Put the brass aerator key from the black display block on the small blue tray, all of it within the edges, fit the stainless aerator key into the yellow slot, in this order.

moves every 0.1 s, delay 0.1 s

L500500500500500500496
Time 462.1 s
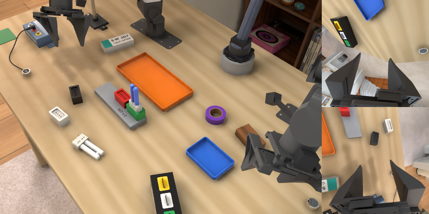C547 R437641439494587452422465447075 L549641336470592474595527483075

L494499501500505499500
L485498502499513498489
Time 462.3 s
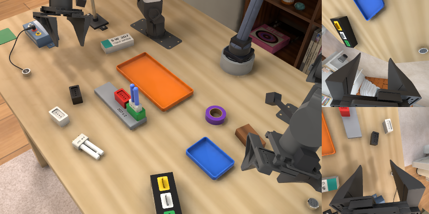C547 R437641439494587452422465447075 L549641336469592474595527483071

L474496503497523497500
L466493505495531496493
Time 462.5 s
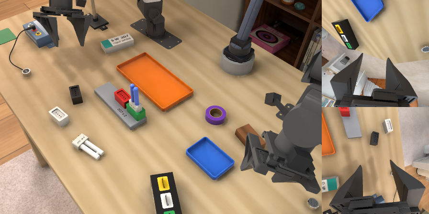C547 R437641439494587452422465447075 L546641336469592476593525474064

L460493505494536495500
L456495506493539495492
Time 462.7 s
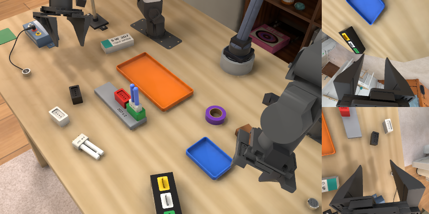C547 R437641439494587452422465447075 L540640337467592479587521454057

L454499506492540495500
L456502508492540496490
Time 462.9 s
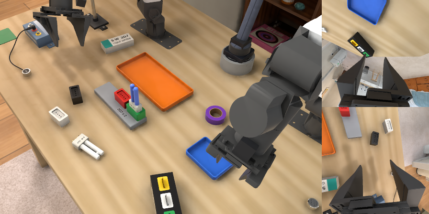C547 R437641439494587452422465447075 L532639337465592483573515433049

L452506508492540497500
L445510508492539498493
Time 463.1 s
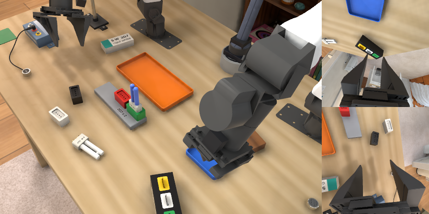C547 R437641439494587452422465447075 L524640339464592487553509416039

L446514507493533499500
L451516506495524500500
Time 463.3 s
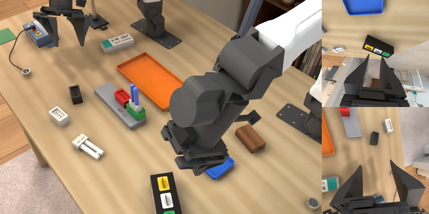C547 R437641439494587452422465447075 L514642340463592491532504405032

L466520505498514499500
L482525504500507499500
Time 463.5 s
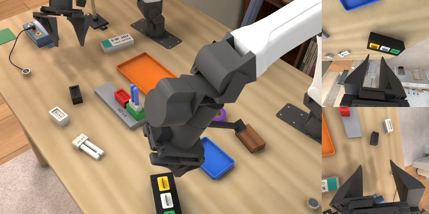C547 R437641439494587452422465447075 L506645341462592493519501402032

L492523504
L496516503500502500500
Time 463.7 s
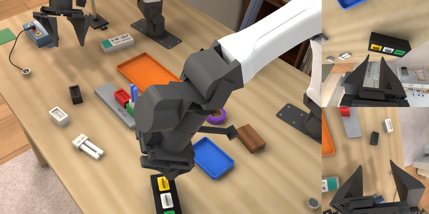C547 R437641439494587452422465447075 L504649341463593494516501401032

hold
L499509504
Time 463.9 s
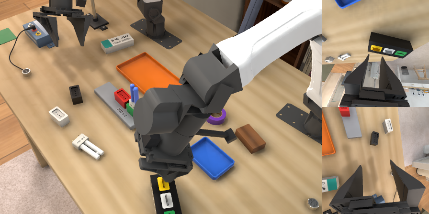C547 R437641439494587452422465447075 L503650341462592494516500401032

hold
hold
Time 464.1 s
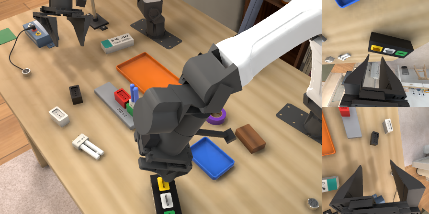C547 R437641439494587452422465447075 L503650341462592494515500401032

L500509502501501498500
L498514500500502495500
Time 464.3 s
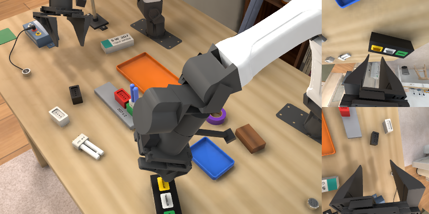C547 R437641439494587452422465447075 L503650341462592494515500401032

L496519498499503493500
L496520499499502494500
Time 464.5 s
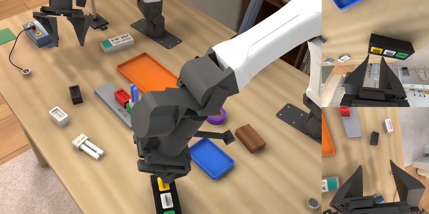C547 R437641439494587452422465447075 L503652341465593495515500401032

L497517500
L497512500
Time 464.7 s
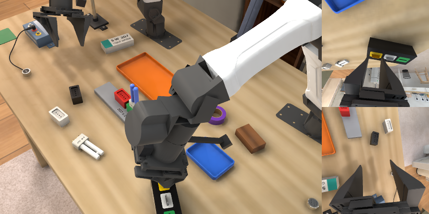C547 R437641439494587452422465447075 L503656341468595495514499401032

L498510500
L501509502500501498500
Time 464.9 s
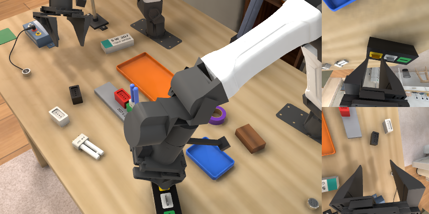C547 R437641439494587452422465447075 L502657341467594494514499401032

L502509502
L502509502500501497468
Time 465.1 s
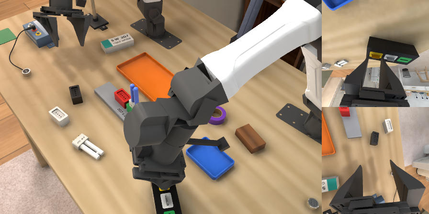C547 R437641439494587452422465447075 L502657341467594494513498401032

hold
hold
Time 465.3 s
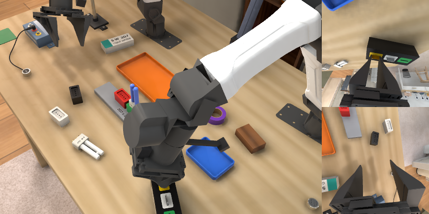C547 R437641439494587452422465447075 L502657341467594494513498401020

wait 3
L500489502500501499500
L499474502499500500500
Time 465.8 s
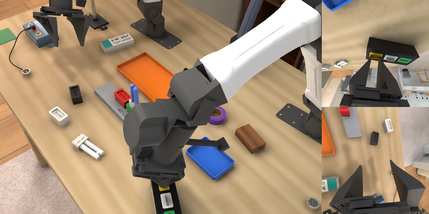C547 R437641439494587452422465447075 L502657341467594494513498401020

L499469502500500498500
L501470503501499495500
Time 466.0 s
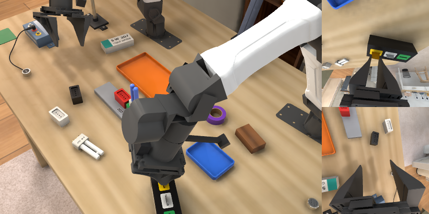C547 R437641439494587452422465447075 L502653341468595494514498401020

L511469510503498488500
L523472519505497481500
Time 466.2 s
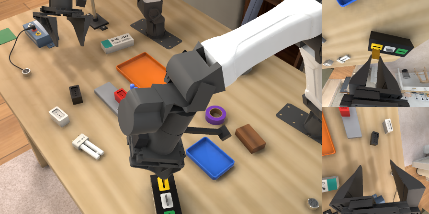C547 R437641439494587452422465447075 L502647341471596494514498401020

L540481531506498475500
L553493539505499473500
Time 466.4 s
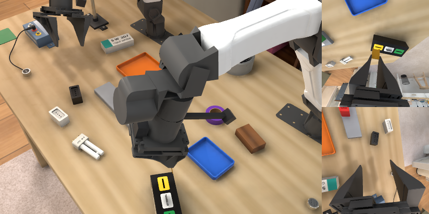C547 R437641439494587452422465447075 L505642344480598496515499401020

L553507539504500475500
L546515535502500481500
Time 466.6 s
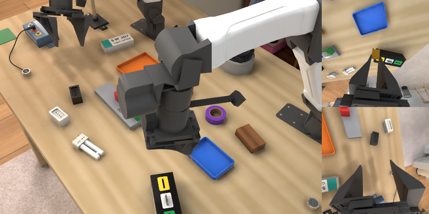C547 R437641439494587452422465447075 L517641353502600501516501401020

L539516529500501488500
L532514522499502494500
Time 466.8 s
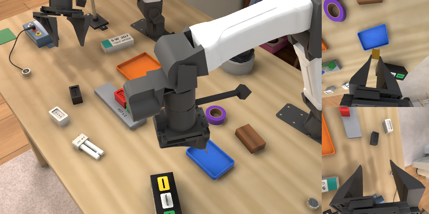C547 R437641439494587452422465447075 L526646359514599503516501401020

L521514514499502498500
L512515508
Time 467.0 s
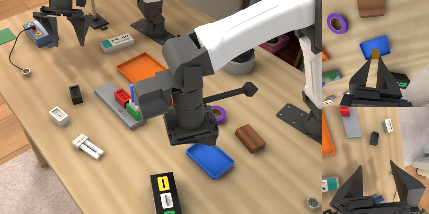C547 R437641439494587452422465447075 L531649362517598503514500401020

L507515504499501499500
L504512502499500498500
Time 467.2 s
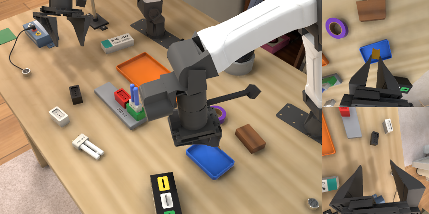C547 R437641439494587452422465447075 L533652364518598503513500401020

hold
hold
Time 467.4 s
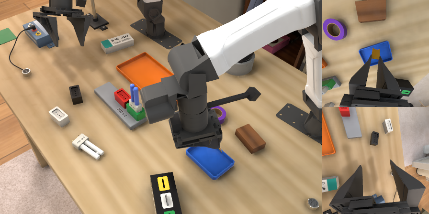C547 R437641439494587452422465447075 L533654364519598502514500401020

L501511496500501498509
L500518493501502497500
